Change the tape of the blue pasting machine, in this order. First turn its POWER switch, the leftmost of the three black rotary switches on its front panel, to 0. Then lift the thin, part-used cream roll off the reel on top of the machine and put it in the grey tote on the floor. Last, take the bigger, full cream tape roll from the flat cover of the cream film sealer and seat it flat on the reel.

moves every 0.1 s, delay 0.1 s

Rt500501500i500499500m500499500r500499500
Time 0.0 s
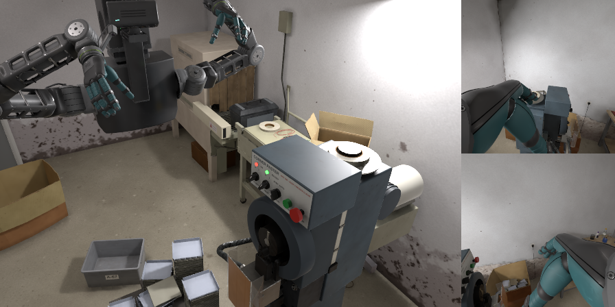C532 R427588452559579487492489401096t515488623i521606624m504606625r487607622e321594464 L496570554483578440414518547096t515512623i521394624m504394625r487393622e523604642

R504503499501499499500t500512501i500488501m500488500r500488500
R510507496503499498500t500511501i500487501
R521515492505497497500t500514501i500487501m500488500r500489500
R531523489507496496500t500513500i500488500m500488500r500488500
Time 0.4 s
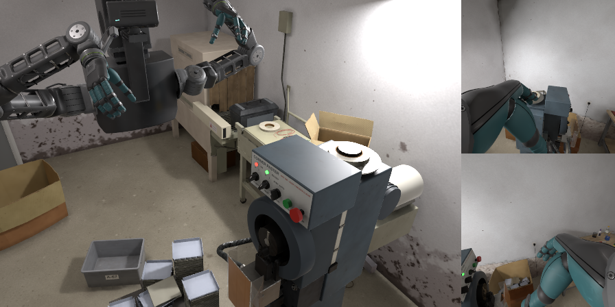C532 R430590451561579490494492401081t515499624i521593625m504595625r487596622e322595464 L496570554483578440414518547096t515512623i521394624m504394625r487393622e523604642

R538528486509495494500t500512500i500489500m500488500r500488500
R542531485511494493500t500512500i500490500m500488500r500488500
R544532484511494493500t500511500i500489500m500488500r500488500
R544532484511494493500t500510500i500488500m500488500r500488500
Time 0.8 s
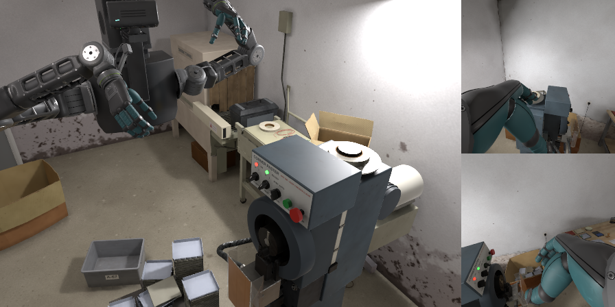C532 R446602445567574506502507400052t515513624i521580626m504581625r488581622e330601459 L496570554483578440414518547096t515512623i521394624m504394625r487393622e523604642

R544532484511494493500t500509500i500488500m500488500r500488500
R544533484511494493500t500509500i500494500m500495500r500494500
R544533484511495492500t500503500i500496500m500495500r500495500
R544533484511495492500t500504500
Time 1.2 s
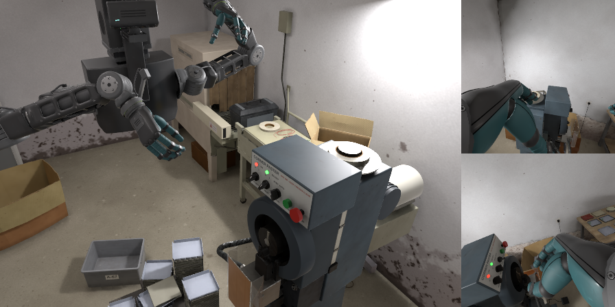C532 R466615439573564524512522403029t515525625i521568626m504569625r488569622e341610455 L496570554483578440414518547096t515512623i521394624m504394625r487393622e523604642

R545532484510494493500t500502499i500497499
R545532484510494493500t501508498i500495498m500497499
R543532487510495493500t500501500i500501500m500500499
R541531491509496494500i500502501m500501500
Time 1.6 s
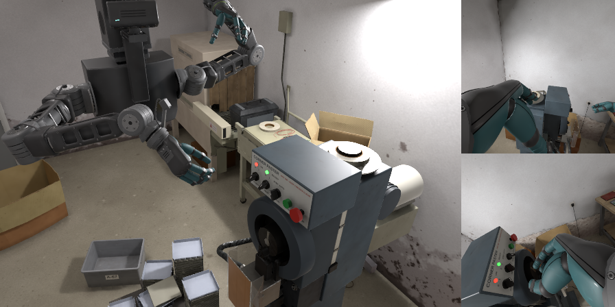C532 R485629433576552539523535409020t516530623i521563624m504565625r488567622e355620454 L496570554483578440414518547096t515512623i521394624m504394625r487393622e523604642

R538527498506497495500m500501501
R532523505504498497500
R524517509
R516511508
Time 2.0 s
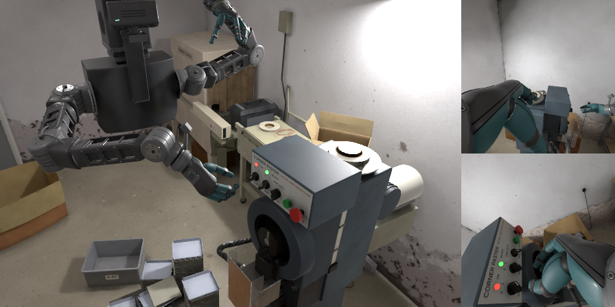C532 R499640433576544547530541414024t515528624i521566626m504566626r488567622e369628456 L496570554483578440414518547096t515512623i521394624m504394625r487393622e523604642

R509506505
hold
hold
R500500501
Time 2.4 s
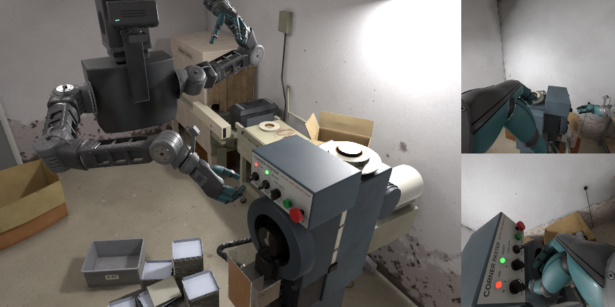C532 R503642435577544547530541414024t515528624i521566626m504566626r488567622e372629457 L496570554483578440414518547096t515512623i521394624m504394625r487393622e523604642

R504501505
R510502510
R516502513
R518501514500501499500
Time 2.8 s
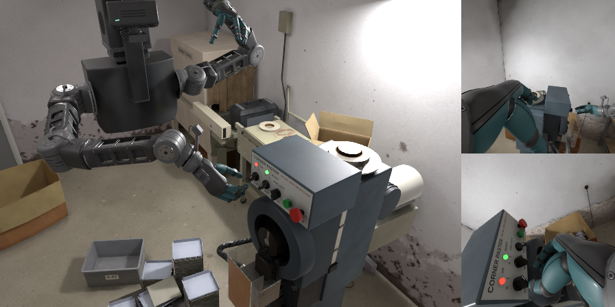C532 R506642437577544547530541414024t515528624i521566626m504566626r488567622e374629458 L496570554483578440414518547096t515512623i521394624m504394625r487393622e523604642

R515500512
R511500508
R506500504
hold
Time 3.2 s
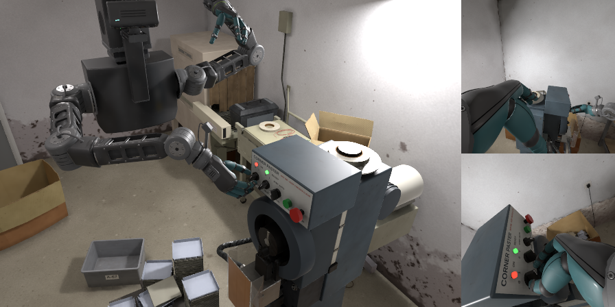C532 R512643442577543546529541413024t515528624i521566626m504566626r488567622e379629459 L496570554483578440414518547096t515512623i521394624m504394625r487393622e523604642

hold
Rt500505500i500494500m500494500r500495500
hold
Rt500505500i500493500m500494500r500494500
Rt500504500i500493499m500494499r500494500
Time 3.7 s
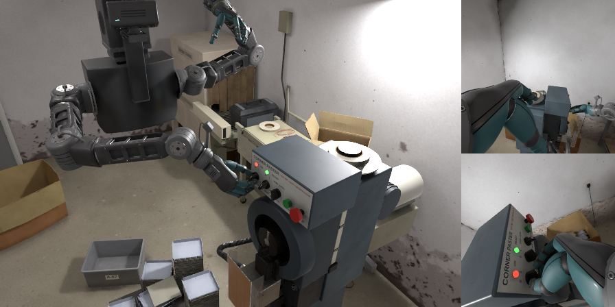C532 R512643442578543546529541413016t515531624i521562626m504562626r488563622e379628460 L496570554483578440414518547096t515512623i521394624m504394625r487393622e523604642

Rt500504500i500493499m500494499r500494500
Rt500504500i500494500m500494500r500494500
Rt500501500i500499500m500499500r500494500
Rt500508497i500496498m500499498
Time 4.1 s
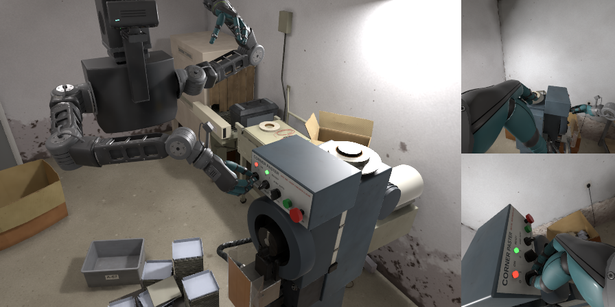C532 R512643442578543546529541413007t515534625i521557626m504557626r487556622e379628460 L496570554483578440414518547096t515512623i521394624m504394625r487393622e523604642

Rt501514495i499493496m500497497
R500500500t502516494i499490496m500495497
hold
Ri499489496m501494498r500499500
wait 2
Ri500490496
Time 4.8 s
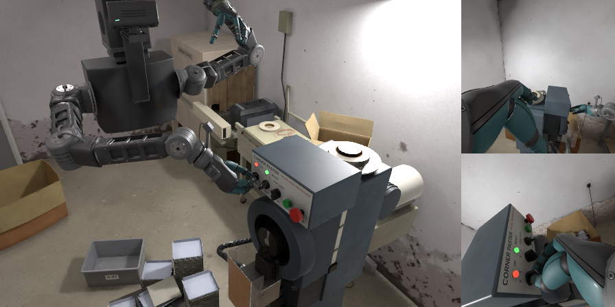C532 R512643442577543546529541413004t515537624i521556625m504556625r487551622e380628460 L496570554483578440414518547096t515512623i521394624m504394625r487393622e523604642

hold
R499500499
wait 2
R499499499495500497500
R499499499490500494500
R498500500487500492500
R498500500485500490500
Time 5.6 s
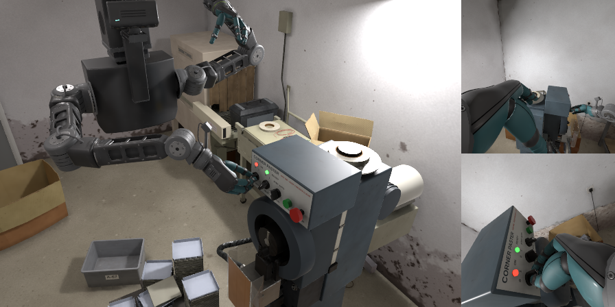C532 R512643442579543544531533411004t516536624i521556625m504556625r487551622e378629459 L496570554483578440414518547096t515512623i521394624m504394625r487393622e523604642

R498500500484500490500
R498499500484500490500
R499499500485500489500
R498500500485500489500t499515495i499489496m500497499
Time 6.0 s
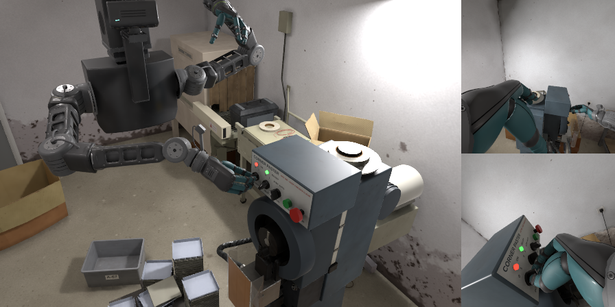C532 R512643442584541534534508406004t517537624i521557625m505555625r487551622e373633458 L496570554483578440414518547096t515512623i521394624m504394625r487393622e523604642

R498500500484500489500
R499499501485500489500
R500499502486500489500e504554520
R500499502487500490500e512572536
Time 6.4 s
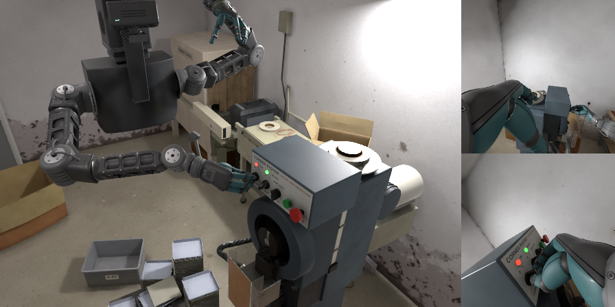C532 R511643442590535526534482408004t516536624i521556625m504555625r487551622e371644460 L496570554483578440414518547096t515512623i521394624m504394625r487393622e523604642

R499500500488500491500e517570546
R498501498486501490500m500495497e516553544
R498502498485501489500e511536535
R498502498485501489500
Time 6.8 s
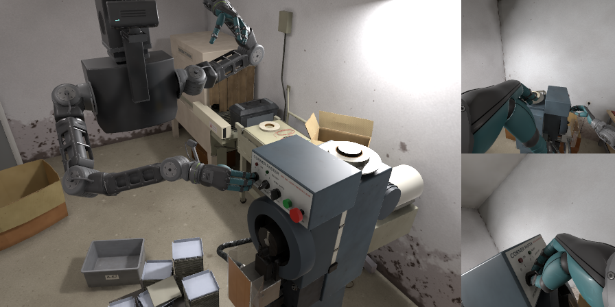C532 R511643443594527521531459414004t514536624i521554625m504556626r487551622e377671476 L496570554483578440414518547096t515512623i521394624m504394625r487393622e523604642

R498502498486501489500t503516494i499493497
R499501498487501491500
R499501498490500493500
R499500498
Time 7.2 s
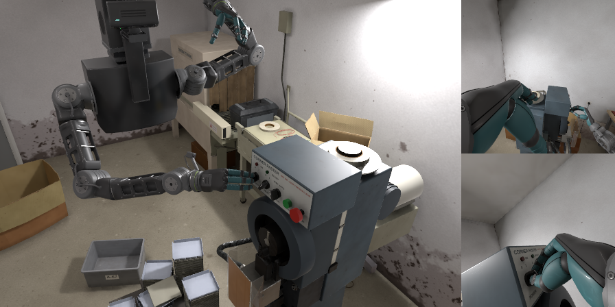C532 R511643443597517515523438425004t516536624i521555625m504555625r487551622e379677483 L496570554483578440414518547096t515512623i521394624m504394625r487393622e524604642

Rt499516494i500490496m500497499
hold
hold
R500500500
hold
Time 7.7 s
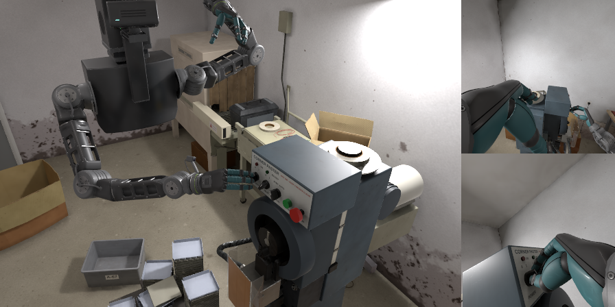C532 R511643443598515515521434427004t517536624i522556625m504555625r487551622e379677483 L496570554483578440414518547096t515512623i521394624m504394625r487393622e523604642

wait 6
Rt498512496i499492497m500498499
Rt499504499i500497499m500499500
Rt500499500i500501500m500501500r500501500
R500500500t500497500i500503500m500503500r500504500
Rt500495500i500505500m500505500r500506500
Rt499494500i500507500m500507500r500510500
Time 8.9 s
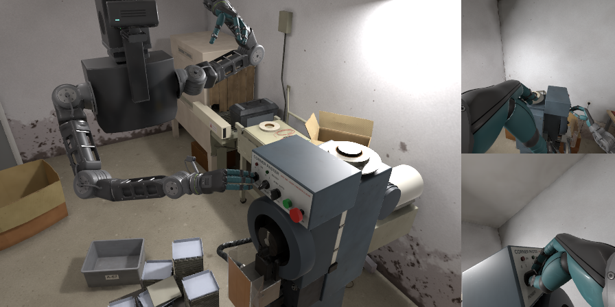C532 R511643443598515515521435427009t517533624i522558625m504557625r488553622e379678484 L496570554483578440414518547096t515512623i521394624m504394625r487393622e524604642

Rt499497500m500506500
Rt499499500i499503500r500507500
R499500500t499501500
R495499496
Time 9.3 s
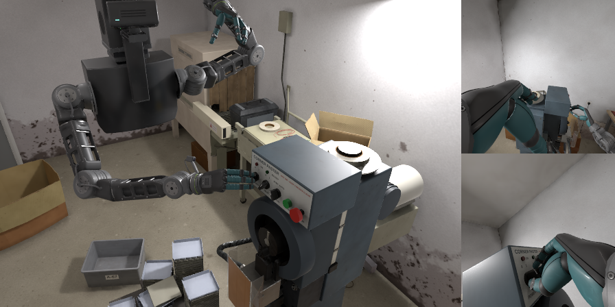C532 R511643443598515515521435427019t516529624i521564626m504563625r487563622e379678484 L496570554483578440414518547096t515512623i521394624m504394625r487393622e523604642

R489499491
R481496488499501501500
R474492487499501502500t500494500i500506500m500506501r500506500e476499488
R471483493498501506500t500482500i500517500m500518501r500514500e475498488
